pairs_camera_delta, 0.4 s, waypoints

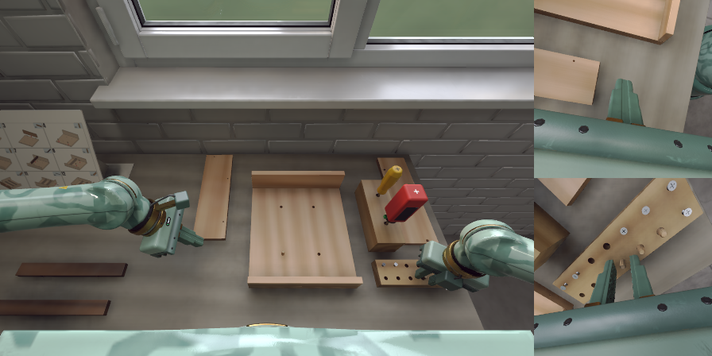R 380 236 587, 0 57 82, 87 41 -28, 20. L -162 146 567, 49 50 71, 0 82 -58, 0. Base. Head 0 55. Camera 663, 0 -57 -82

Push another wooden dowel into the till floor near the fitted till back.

R: position x=+0 y=+1 z=+3 rotation rx=-0.3 ry=+0.4 rz=+0.3 | L: position x=+0 y=-1 z=+1 | base forward=+0 left=+0 turn_left=+0.0 | head pan=-0.1 tilt=+0.0
